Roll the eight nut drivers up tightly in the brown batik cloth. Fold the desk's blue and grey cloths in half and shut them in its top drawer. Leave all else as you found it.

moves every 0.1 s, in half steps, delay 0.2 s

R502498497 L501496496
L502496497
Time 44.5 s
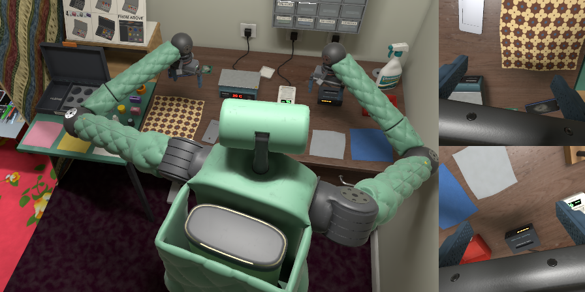C553 R593808545500600500408500539110e664803452 L449813573500600500408500539110e353781493

R502496497
R504496495 L504496498 B500501500
R506496495 L505496496 B500502501
R506498495 L505498496 B500503501
R506498495 L508498496 B499503501
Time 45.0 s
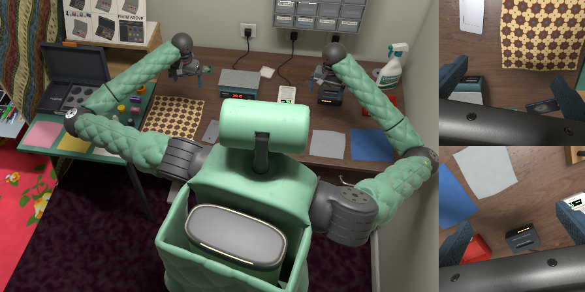C553 R594808544500600500408500539110e664803452 L450813573500600500408500539110e354782494

R509496494 L511496496 B499504501
R513496492 L514494495 B499504501
R515496494 L514496495 B499505501
R515498494500502500500 L516498495500502500500 B499506502
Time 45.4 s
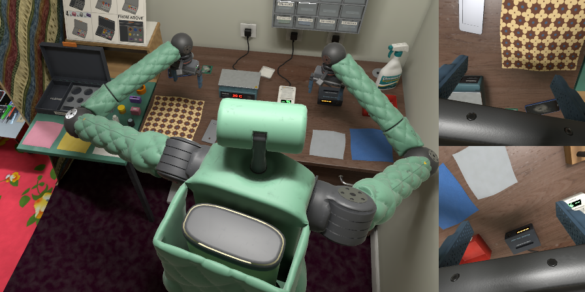C553 R593808544500600500408500539110e663802451 L449813573500600500408500539110e353783495

R516498492 L516498495 B500506502
R516498492 L516498495 B500506502
R522498491 L521496496 B499507502
R520496490 L522494494 B499508502
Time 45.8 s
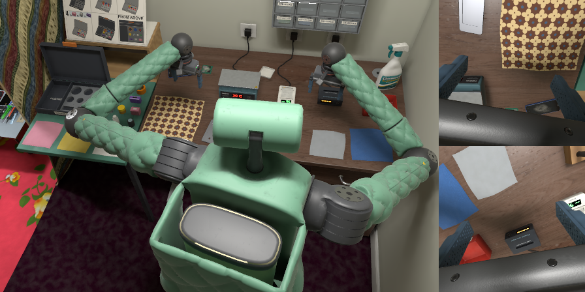C553 R593808545500600500408500539110e662802451 L449813573500600500408500539110e352786497

R521496489500502500500 L522496494500502500500 B499508502
R523498490 L522498494 B498508502
R526498489 L526498495 B498509502
R527496488 L528494493 B499510503
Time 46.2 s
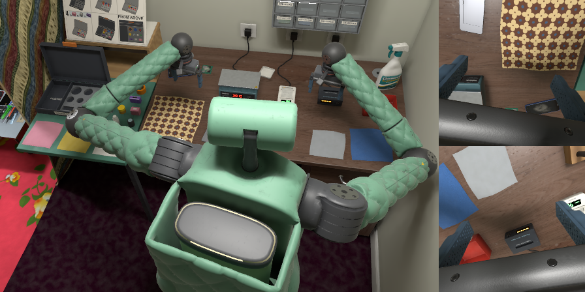C553 R593808544500600500408500539110e661802450 L449813573500600499408500539110e352789499

R528498489502502501500 L526496495 B499511503
R528500489 L529498495500502500500 B498511503
R530498487 L532498494 B498511503
R530496487 L533496493 B499511503
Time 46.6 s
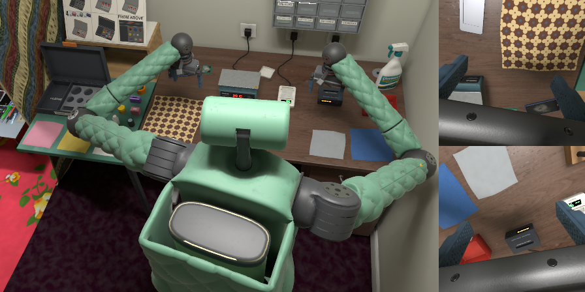C553 R594809544500600500408500539110e659802448 L449813573500600500408500539110e351793502

R532496487500502500500 L532496494500502500500 B499512503
R535498487 L534496495 B498513504
R532496487 L535498494 B498513504
R534496485500502500500 L536496492 B498513504
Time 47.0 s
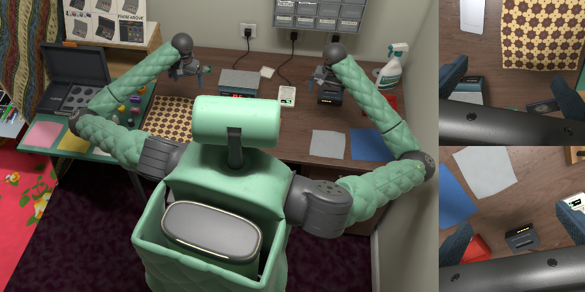C553 R594809544500600500408500539110e657801446 L449813573500600499408500539110e350797506

R536496485 L539496492502502501500 B498514504
R536498485 L539498492 B498514504
R539498485500502500500 L540496493500502500500 B498514504
R536498485 L539496495 B498514504
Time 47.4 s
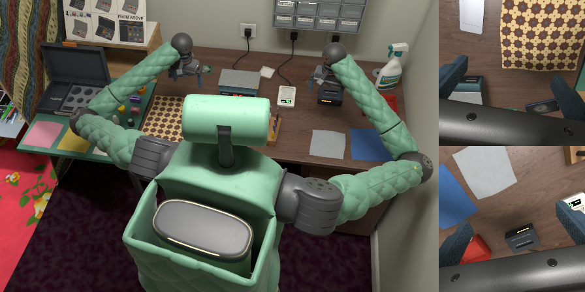C553 R593808544500600500408500539110e654800444 L449813573500600500408500539110e349801510

R541498483 L542498491500502500500 B498515504
R542498484501502498500 L542496491 B498516504
R539496485 L540496493501502498500 B498516504
R541496483500502500500 L543498493 B498516504
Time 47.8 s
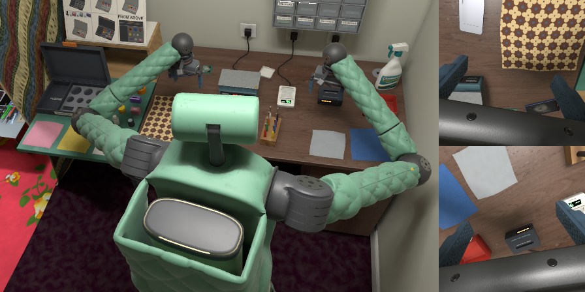C553 R594809544500600500408500539110e651799441 L450813573500600500408500539110e348804514

R543496483 L546496492500502500500 B497516504
R545498484500502500500 L545496494e544508528 B497516505
R543498483 L546498492500502500500e539504527 B498517505
R543498483500502500500 L546496492500502500500e539502527 B498517505
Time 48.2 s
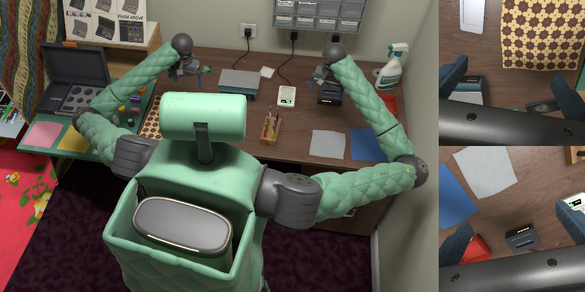C553 R594808544500600500408500539110e648797439 L450813573500600500408500539110e347807518

R542498484500502500500 L545498494500502500500e539502527 B498517504
R543498483500502500500 L544496491e538502526 B498517505
R545496481500502500500 L544496491500502500500e541504526 B497517505
R543496483500502500500 L546496492e542504524 B497517505
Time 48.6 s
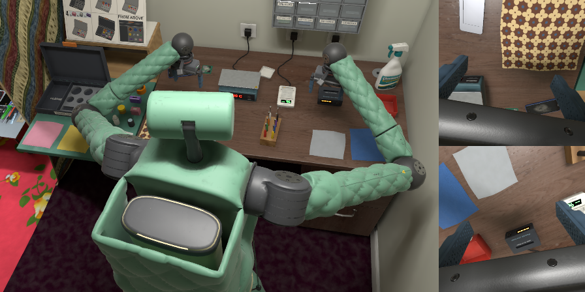C553 R594809544500600500408500539110e643795436 L450813573500600500408500539110e345807523

R543496483 L546496492501502498500e542502524 B498517504
R543496483500502500500 L546498492e542502524 B498517505
R544498485 L545498494500502500500e542504524 B497517505
R544498485500502500500 L545498494500504500500e543502523 B497517505
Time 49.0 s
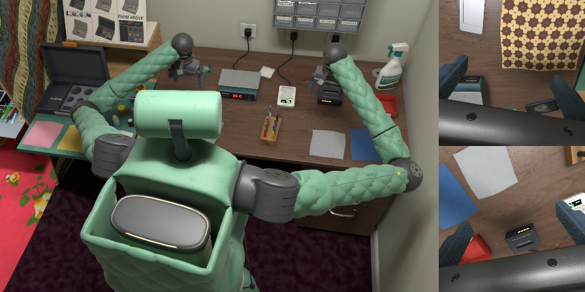C553 R594808544500600500408500539110e639793433 L450813573500600500408500539110e343807528

R543496483 L543496493e543502523 B498517504
R542496481501502498500 L544498491e543500523 B498518505
R541496483501504498500 L545498494500502500500e544502521 B497517505
R542496484 L545496494e544502521 B497517505
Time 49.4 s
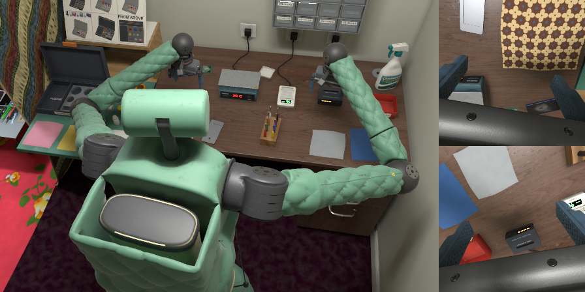C553 R594809544500600500408500539110e634791430 L450813573500600500408500539110e341807532

R543496483500502500500 L543498493e544504518 B498517505
R541498483 L542498494500502500500e544502518 B498517504
R539496485500502500500 L542498494e544500518 B498517504
R541496483 L543498493500502497500e542502517 B497517505
